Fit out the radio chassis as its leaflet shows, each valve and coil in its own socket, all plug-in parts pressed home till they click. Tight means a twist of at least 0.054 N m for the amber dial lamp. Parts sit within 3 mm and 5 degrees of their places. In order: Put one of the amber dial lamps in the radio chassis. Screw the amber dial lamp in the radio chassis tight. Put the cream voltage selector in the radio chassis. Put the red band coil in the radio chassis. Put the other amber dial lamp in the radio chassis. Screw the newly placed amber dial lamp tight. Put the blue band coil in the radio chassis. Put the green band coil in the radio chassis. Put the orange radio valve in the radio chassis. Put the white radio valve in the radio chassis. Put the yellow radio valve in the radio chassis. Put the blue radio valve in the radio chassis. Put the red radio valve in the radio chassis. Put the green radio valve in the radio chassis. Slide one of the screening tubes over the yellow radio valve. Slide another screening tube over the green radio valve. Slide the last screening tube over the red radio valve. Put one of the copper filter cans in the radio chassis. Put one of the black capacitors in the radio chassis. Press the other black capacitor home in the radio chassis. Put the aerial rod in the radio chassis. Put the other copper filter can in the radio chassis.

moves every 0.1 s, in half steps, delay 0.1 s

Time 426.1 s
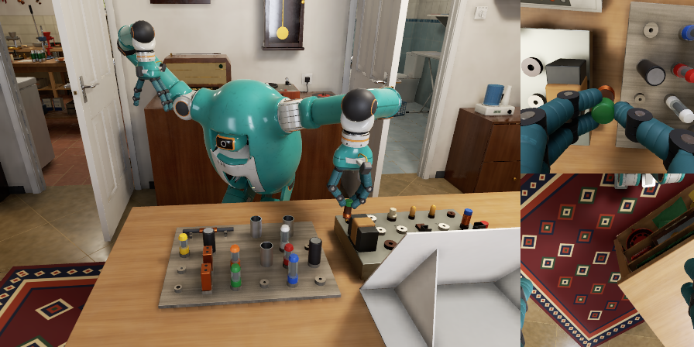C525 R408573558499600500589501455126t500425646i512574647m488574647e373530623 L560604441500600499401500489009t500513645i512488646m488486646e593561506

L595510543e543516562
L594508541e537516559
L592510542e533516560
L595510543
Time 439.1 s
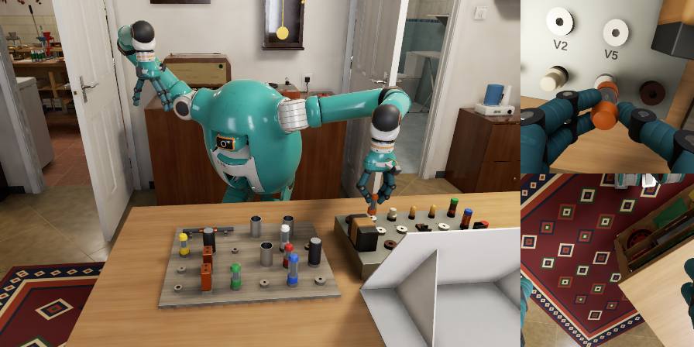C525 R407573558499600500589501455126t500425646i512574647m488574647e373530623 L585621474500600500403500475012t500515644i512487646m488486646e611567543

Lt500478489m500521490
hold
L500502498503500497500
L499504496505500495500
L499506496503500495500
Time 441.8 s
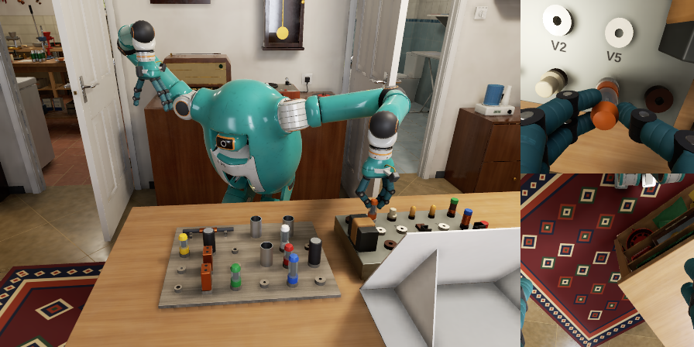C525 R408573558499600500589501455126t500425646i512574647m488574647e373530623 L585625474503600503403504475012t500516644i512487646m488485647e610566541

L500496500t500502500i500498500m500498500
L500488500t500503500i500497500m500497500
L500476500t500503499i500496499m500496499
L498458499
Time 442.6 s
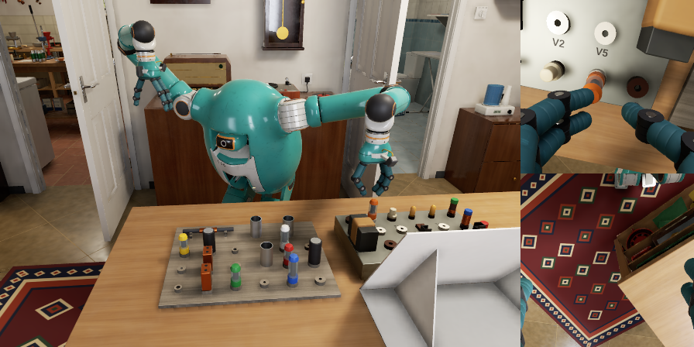C525 R408573558499600500589501455126t500425646i512574647m488574647e373530623 L578613472503600502404503472025t500521645i512480646m488479647e609565538

L397502465499490502500
L398510467498490500500
L398512467498490500500t500501500
L397512465499490502500
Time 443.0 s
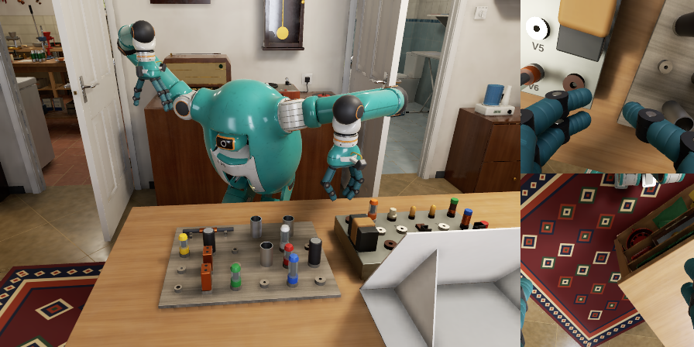C525 R408573558499600500589501455126t500425646i512574647m488574647e373530623 L556613464502600502406503465026t500522645i512479646m488478647e603563521

L397514465499490502500
L400518466499490502500
L404522467499490502500
L417526472499490502500
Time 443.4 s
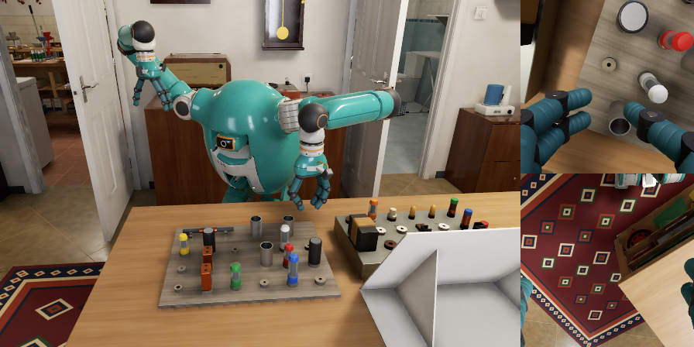C525 R408573558499600500589501455126t500425646i512574647m488574647e373530623 L533617456501600501409501458027t500523645i512479646m488478647e591561504

L433528477498492500500
L457528485498496500500
L480524492499498502500
L493514497
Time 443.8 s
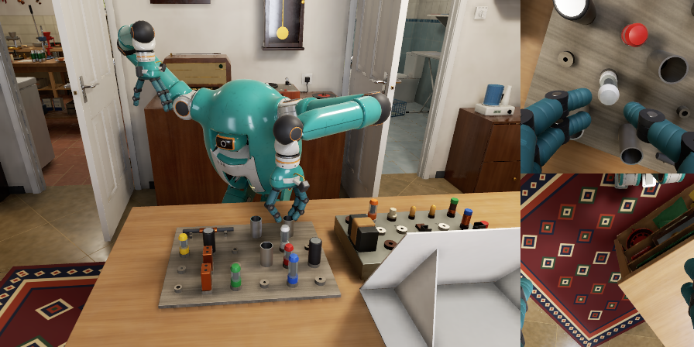C525 R407573558499600500589501455126t500425646i512574647m488574647e373530623 L520623452500600500412501453027t500523645i512479646m488478647e581562494

hold
hold
L500510500
L502520500
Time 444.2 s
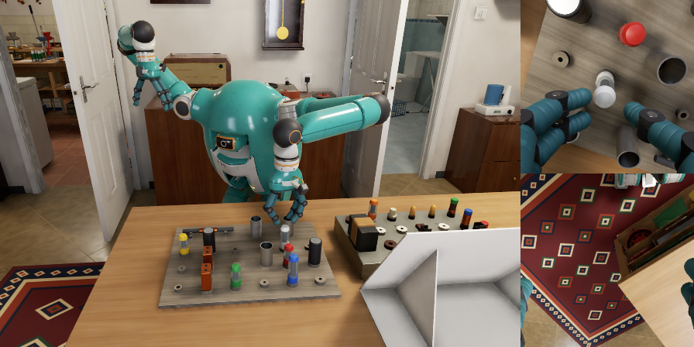C525 R407573558499600500589501455126t500425646i512574647m488574647e373530623 L520624451500600500412500453027t500523645i512479646m488478647e581562493

L502528500
L500530502
L500528502e498500499
L500522500
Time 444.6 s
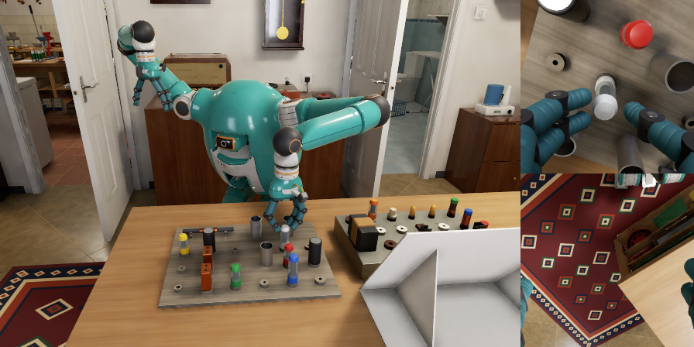C525 R408573558499600500589501455126t500425646i512574647m488574647e373530623 L520630451500600500412500453027t500523645i512479646m488478647e581563493

hold
hold
hold
L500502500t500495500i500504501m500505500
L500504500
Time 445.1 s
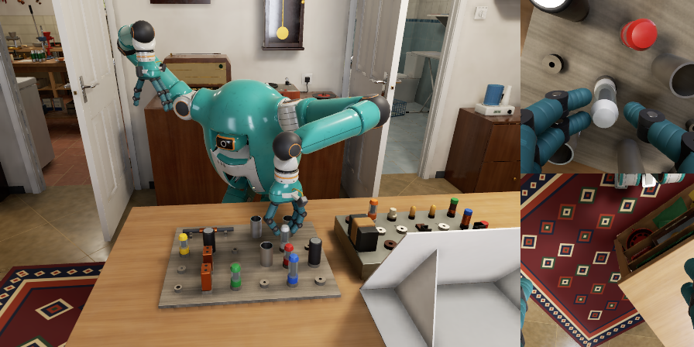C525 R408573558499600500589501455126t500425646i512574647m488574647e373530623 L520632451500600500412500453027t500523645i512479646m488478647e581563493

Li500504500m500505500
Lt500495500i500506500m500505500
Li500506500m500505500
Lt500501500m500501500
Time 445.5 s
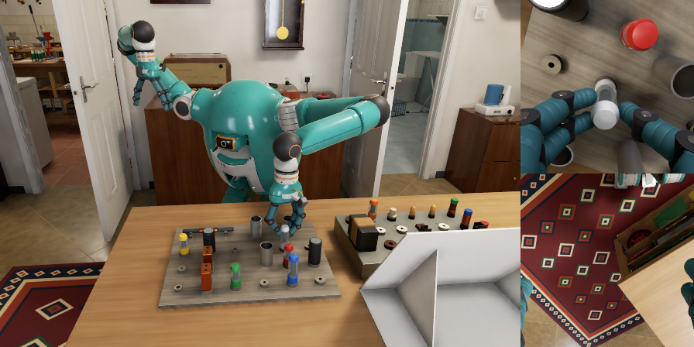C525 R408573558499600500589501455126t500425646i512574647m488574647e373530623 L520632451500600500412500453018t500518645i512483647m488483647e581563493

L500492500t500495498i500504498m500505498
L502480500t500485493i500510495m500512495
L513462501500498500500t500476489i500515493m500517493
L527448502500496500500t500482492i500512495m500513495
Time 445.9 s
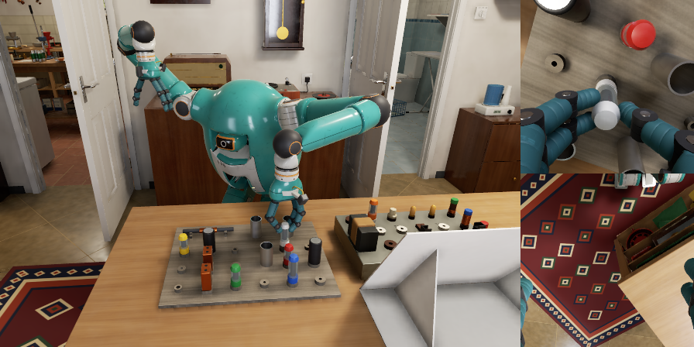C525 R407573558499600500589501455126t500425646i512574647m488574647e373530623 L520629451500600500412500453013t500516645i512486646m488485646e581563493

L552442504500496500500m500514495
L578442508500496500500i500513495
L591446509500494500500t500483492m500515494
L593452509t500482492
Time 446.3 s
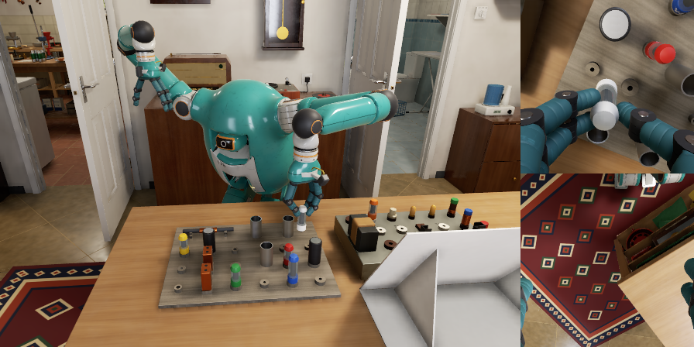C525 R407573558499600500589501455126t500425646i512574647m488574647e373530623 L534617453499600500413499450013t500515645i512486646m488485647e588561500

L593454509501496498500t500481491i500515494m500516493
L594456508501494498500t500479490i500516493m500518492
L596456508500494500500t500478489i500517493m500519492
L596460508500494500500
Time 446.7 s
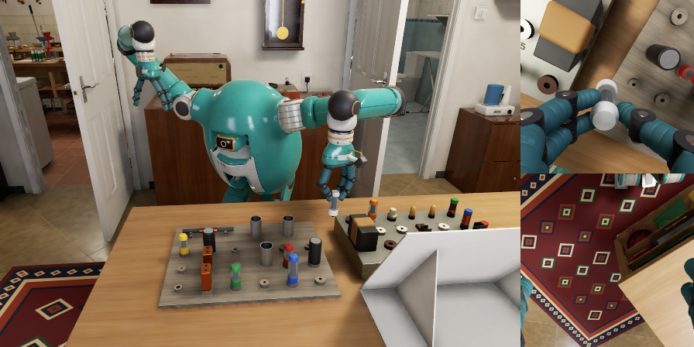C525 R407573558499600500589501455126t500425646i512574647m488574647e373530623 L555607455500600500416500446012t500515645i512486646m488485646e597561512

L599470509500494498500t500477488i500517492e527512543
L601486509500494498500
L593518509500494500500i500518492m500519491
L580548508502494500500
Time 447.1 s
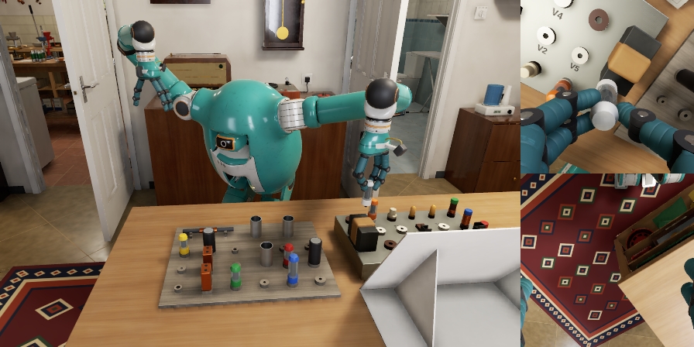C525 R407573558499600500589501455126t500425646i512574647m488574647e373530623 L576602457499600500418499443012t500515644i512486646m488485646e604563522

L553562506
L525564502500496498500
L508552500
L504536499e503508505
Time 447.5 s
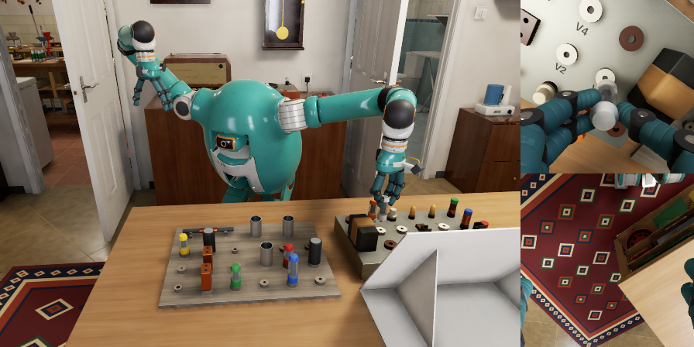C525 R408573558499600500589501455126t500425646i512574647m488574647e373530623 L586615458500600501420500440012t500515644i512486646m488485646e606564529

L500518500
hold
hold
hold
L502502500502500500500
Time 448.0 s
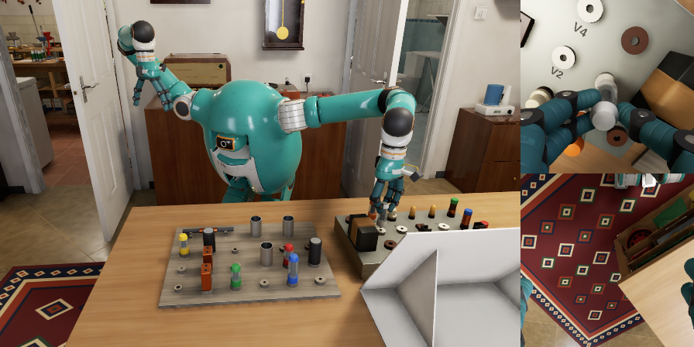C525 R407573558499600500589501455126t500425646i512574647m488574647e373530623 L586619458500600500420500440012t500515644i512486646m488485646e607565529

L501506498504500499500
L500510498503500497500
L500510500
L500510500
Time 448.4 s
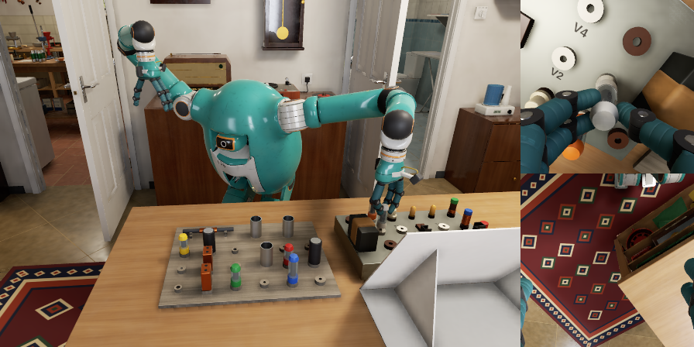C525 R408573558499600500589501455126t500425646i512574647m488574647e373530623 L587620458502600502420503440012t500515644i512486646m488485646e606564528

L500512502
L500508500
hold
L500500500
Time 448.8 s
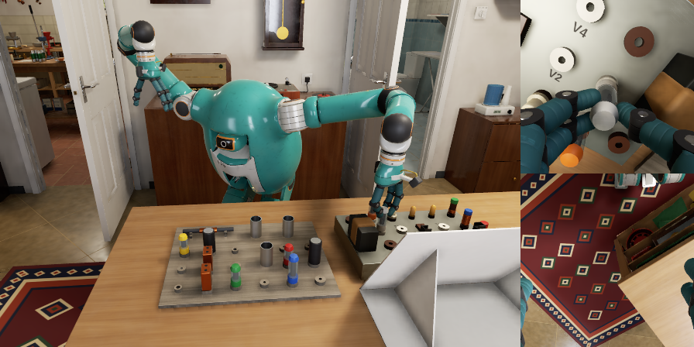C525 R408573558499600500589501455126t500425646i512574647m488574647e373530623 L587622458502600502420503440012t500515644i512486646m488485646e606564528

hold
L500502500
L500510500
L500520500
L500526502
L500534502
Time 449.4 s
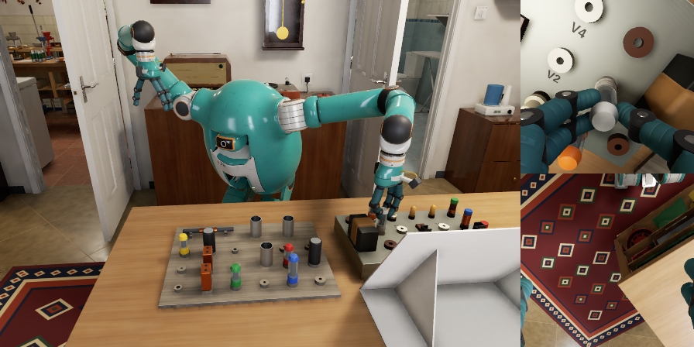C525 R407573558499600500589501455126t500425646i512574647m488574647e373530623 L587623458502600502420502440012t500514644i512486646m488485646e606564528

L502534500
L502530501
L502516501
L502502501
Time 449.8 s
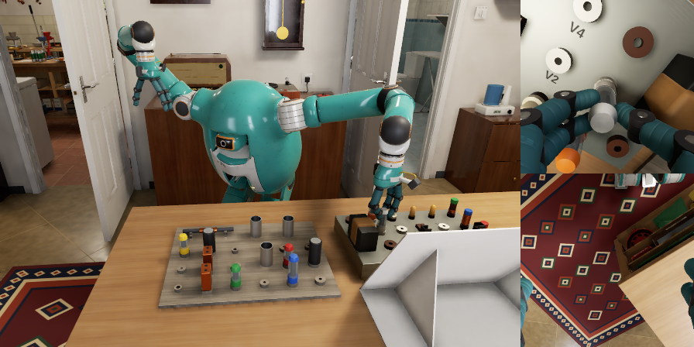C525 R407573559499600500589500455126t500425646i512574647m488574647e373530623 L586623458502600501420502440011t500514643i512486645m488485645e606564528

L502498501
L500494502
L500494502
L500494500
hold
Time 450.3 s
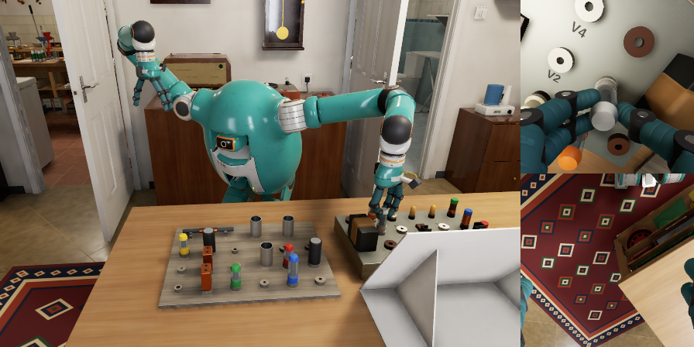C525 R408573558499600500589501455126t500425646i512574647m488574647e373530623 L587623458502600502420503440012t500515644i512486646m488485646e606564528

hold
L500498500t500488496i500509497m500510497
Lt500499500i500501500m500501500
Lt500501500i500499500m500499500
L500498500t500502499i500497499m500497499
L500490500t500503499i500496499m500497499
L500478500
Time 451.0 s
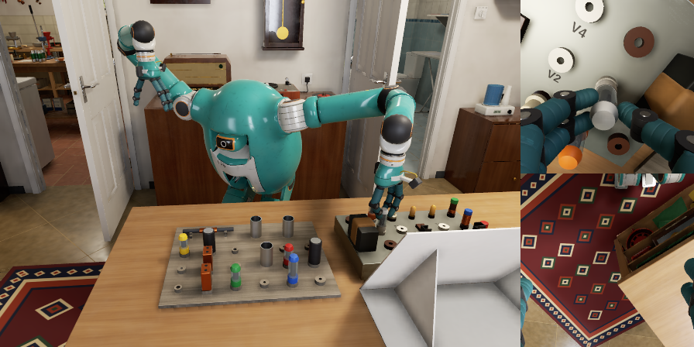C525 R408573558499600500589501455126t500425646i512574647m488574647e373530623 L587623458502600502420503440017t500517645i512484646m488483646e606564528

L498460500i500498500m500498500
L492446500500498500500t500501501i500498501e498504492
L458452496500496500500t500502501i500498501m500498501
L422466492500494500500t500503501i500498501
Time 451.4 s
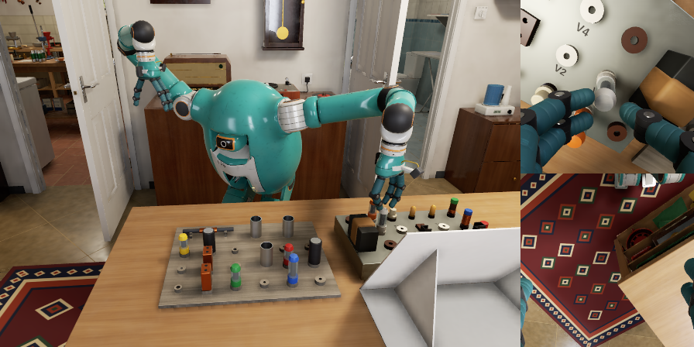C525 R408573558499600500589501455126t500425646i512574647m488574647e373530623 L586614458501600502421502439022t500519644i512481646m488480646e606564527

L401482491500492500500
L397496491500492500500i500499500
L397504491500492500500i500499500
L397508490500492502500
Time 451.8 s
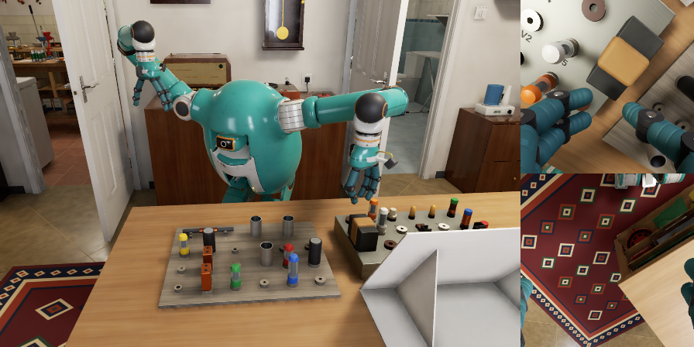C525 R407573558499600500589501455126t500425646i512574647m488574647e373530623 L566610456502600502424502435026t500522645i512479647m488479647e602562519

L395510490500492502500
L397510491500492500500
L397510490500492500500
L395510490498492500500e445490443
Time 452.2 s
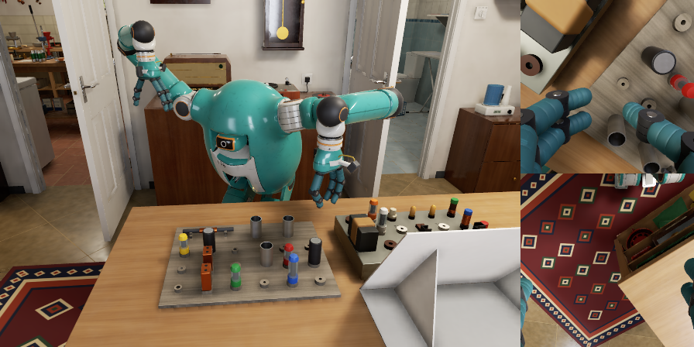C525 R408573558499600500589501455126t500425646i512574647m488574647e373530623 L543611454501600502428502430026t500522645i512479647m488479647e593561506

L397508490498492500500e442490446
L397506490499492502500e436492447
L397512491500492502500e430494449
L397510491498492500500
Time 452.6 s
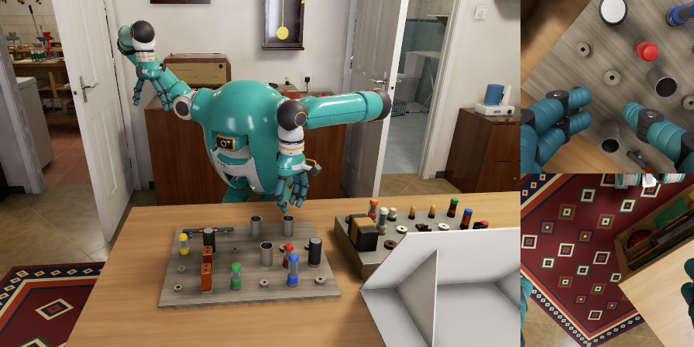C525 R407573558499600500589501455126t500425646i512574647m488574647e373530623 L520613451501600501433502426026t500522645i512479647m488479647e580559493

L397508491498492500500
L397508490498492500500
L397510490500492500500
L397510490500492502500
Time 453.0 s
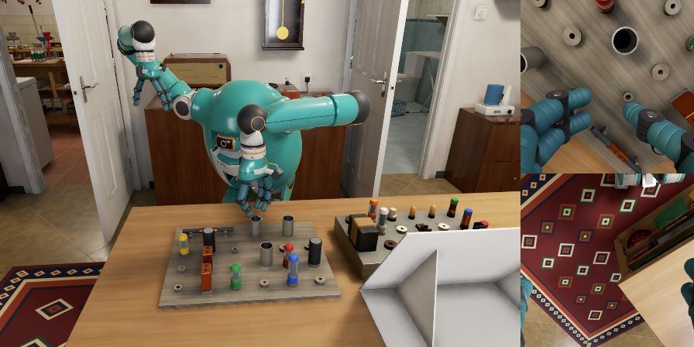C525 R408573558499600500589501455126t500425646i512574647m488574647e373530623 L497615449501600501437501422026t500522645i512479647m488479647e562559483

L397510491499494502500e411498478
L397510491498494500500
L399512491498492500500
L401518491498492500500
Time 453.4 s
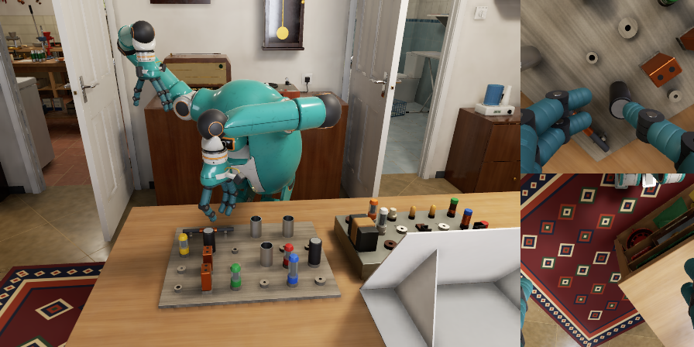C525 R408573558499600500589501455126t500425646i512574647m488574647e373530623 L474618447501600501442501419026t500522645i512479647m488479647e541559477

L414524492498494500500
L431526494499494502500
L458526496
L479522497498498500500
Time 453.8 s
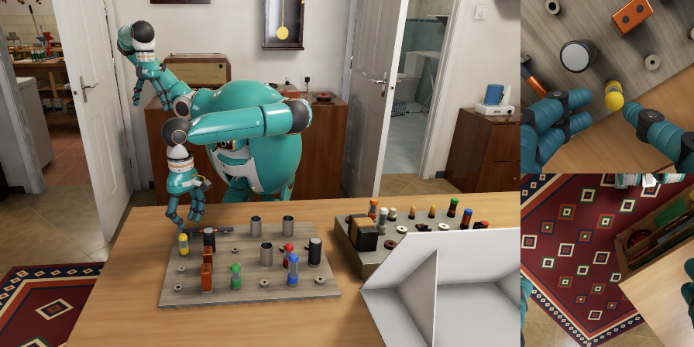C525 R407573558499600500589501455126t500425646i512574647m488574647e373530623 L455622445500600501446501416026t500522645i512479647m488479647e522563476

L494514499
L498506500
hold
hold
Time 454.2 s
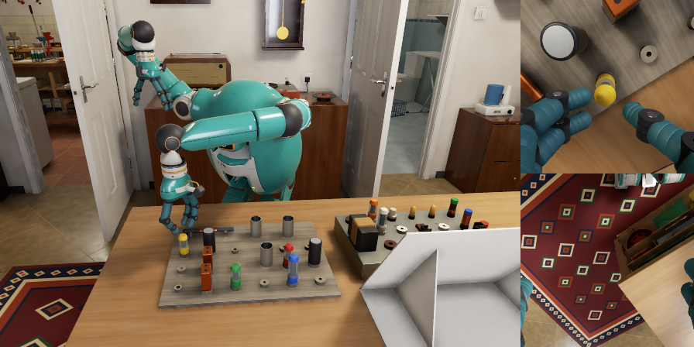C525 R408573558499600500589501455126t500425646i512574647m488574647e373530623 L452626445500600500447500415026t500522645i512479647m488479647e519565476

L502508500
L502520500
L500530500
L500536500
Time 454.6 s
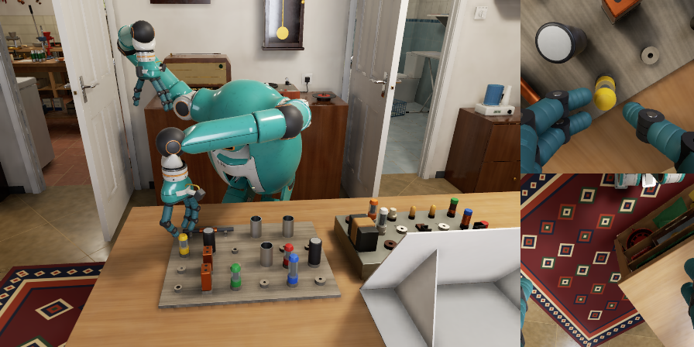C525 R408573558499600500589501455126t500425646i512574647m488574647e373530623 L453629445500600500447500415026t500522645i512479647m488479647e519566476

L500532500
L500526500
L500514500
hold
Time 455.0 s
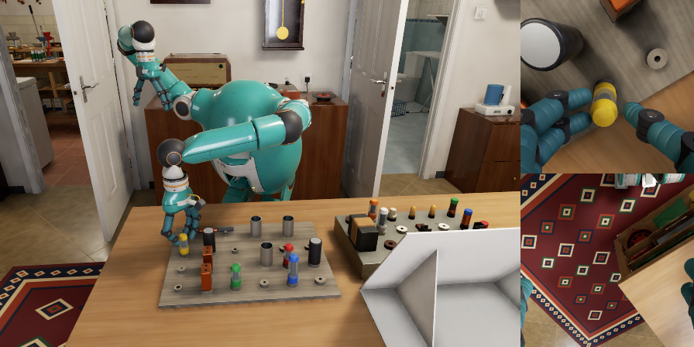C525 R408573558499600500589501455126t500425646i512574647m488574647e373530623 L453635444500600500447500415026t500522645i512479647m488479647e519569476

hold
L500502500t500497501i500505500m500504500
Lt500496501m500505500
Lt500496500i500505500m500505500
Lt500494500i500506500m500505500
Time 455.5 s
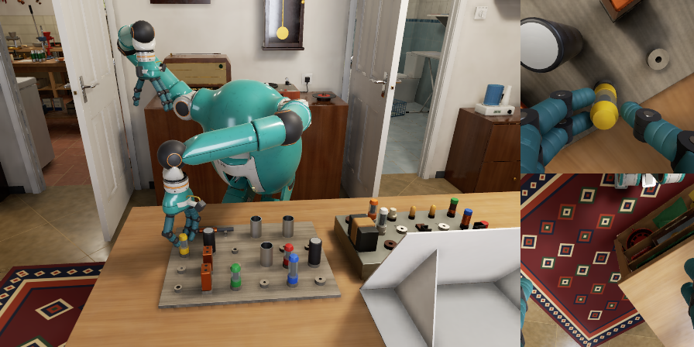C525 R408573558499600500589501455126t500425646i512574647m488574647e373530623 L453635444500600500447500415020t500519646i512482647m488482647e519570476

Lt500494500i500505500m500505500
Lt500499500i500506500m500501500
L500492500t500495498i500504498m500505498
L500478500t500485493i500511495m500512495
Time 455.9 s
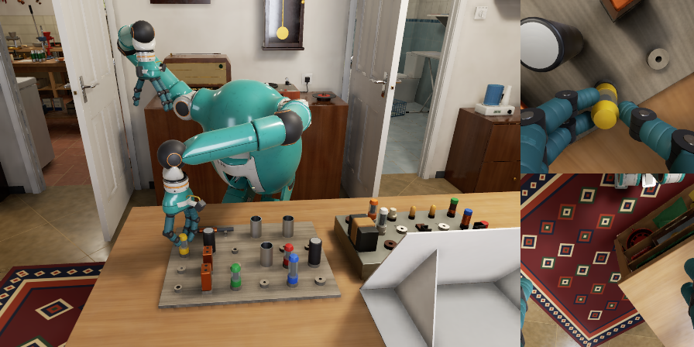C525 R408573558499600500589501455126t500425646i512574647m488574647e373530623 L453635445500600500447500415016t500518646i512486648m488483647e519570476

L502458500t500476488i500516492m500518492
L506440501t500481491i500513494m500514494
L519422502500498500500t500482492i500513495m500515495
L536412504m500515494
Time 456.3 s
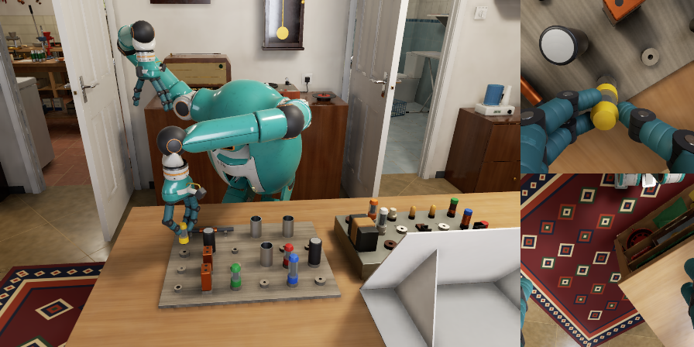C525 R407573558499600500589501455126t500425646i512574647m488574647e373530623 L454625445500600500447500415013t500515645i512487646m488485646e520566476

L559420505
L578436506e572462508
L593454509e587470510
L599470509
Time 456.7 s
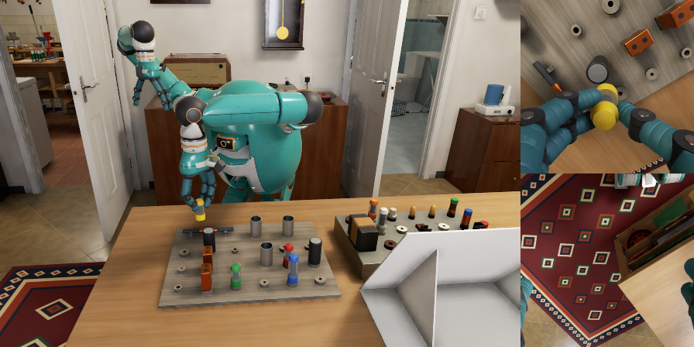C525 R407573558499600500589501455126t500425646i512574647m488574647e373530623 L468608446500600499448499415013t500515645i512487646m488485647e532557478

L603484509t500481492i500514494m500516494
L603488510t500479490i500516493m500518493
L603492510
L603494510502498500500
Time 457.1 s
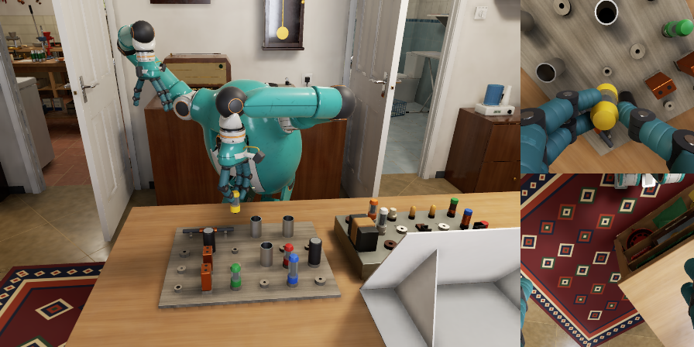C525 R407573558499600500589500455126t500425646i512574647m488574647e372530623 L491605448500600499448499415012t500515645i512487646m488485647e553555481

L603494510t500478489i500517493m500519492
L605494510
L603492509
L603492509
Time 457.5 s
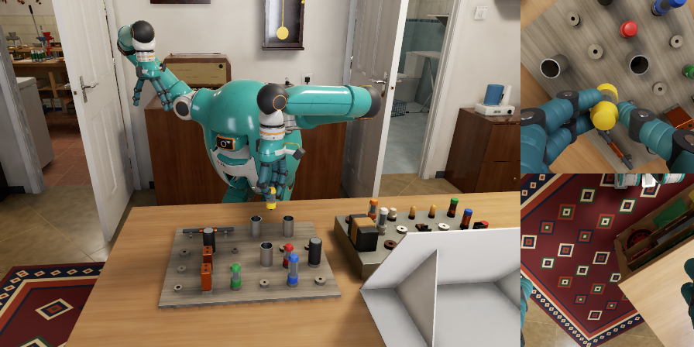C525 R408573558499600500589500455126t500425646i512574647m488574647e372530623 L514604451500600500448500414012t500515645i512487646m488485647e573557490

L603492510
L603494510
L603494510
L603492509
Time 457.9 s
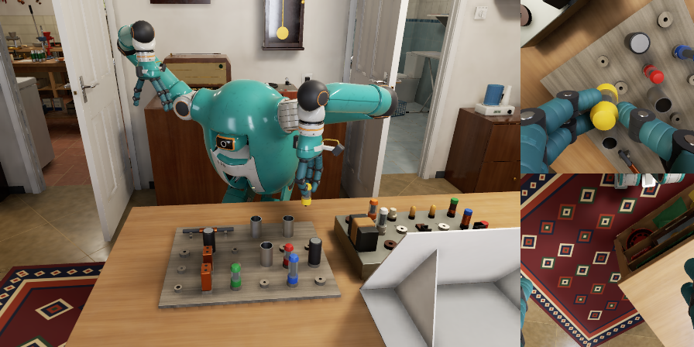C525 R407573558499600500589500455126t500425646i512574647m488574647e373530623 L537602453500600500449500414012t500515645i512487646m488485647e588559501

L603492509
L605492510
L603492510500498500500
L603494510e531516546
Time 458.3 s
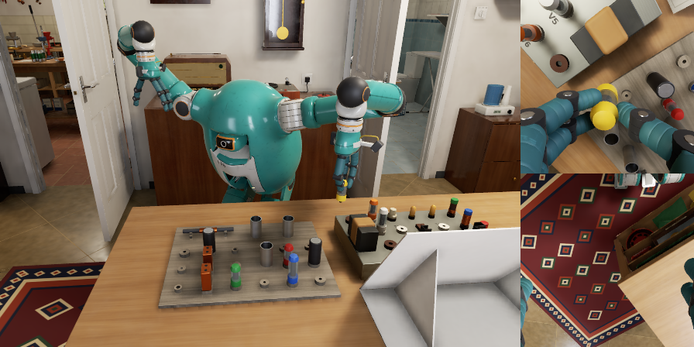C525 R407573558499600500589501455126t500425646i512574647m488574647e373530623 L560600456500600500449500414012t500515645i512487646m488485647e598561513

L603494509e526518541
L603498509t500477489i500517492m500520491e521514538
L603512510
L597526510t500476488i500518492m500521491
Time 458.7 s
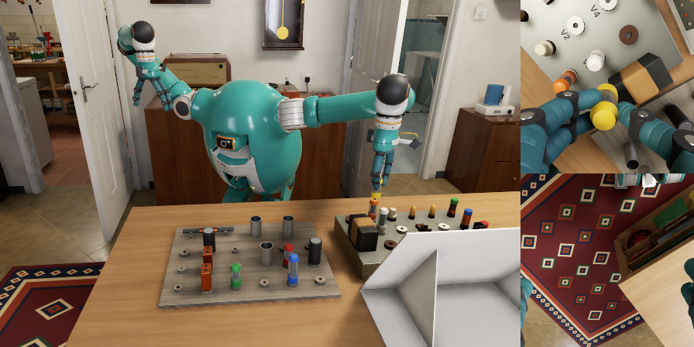C525 R407573558499600500589501455126t500425646i512574647m488574647e373530623 L583600458499600500449500414012t500515645i512487646m488485647e605564523

L586548508
L569566506
L544572504
L523566503
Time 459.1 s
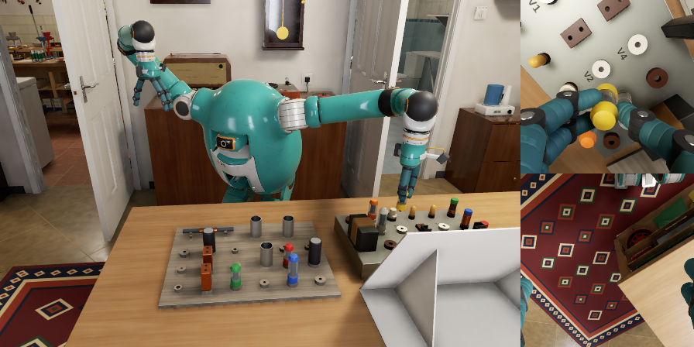C525 R408573558499600500589501455126t500425646i512574647m488574647e373530623 L600612460500600500449500414012t500515645i512487646m488485646e608566531

L511552502
L504534501500498500500
L500516500
hold
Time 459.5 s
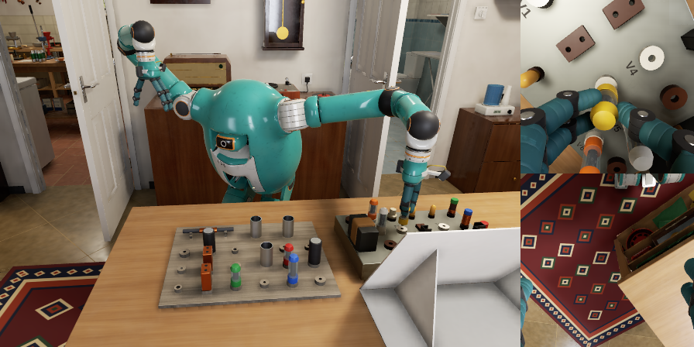C525 R408573558499600500589501455126t500425646i512574647m488574647e373530623 L602621460500600500450500414012t500515645i512487646m488485646e608566533

hold
hold
L500502498501500498500
L501506498
L501508498502500500500
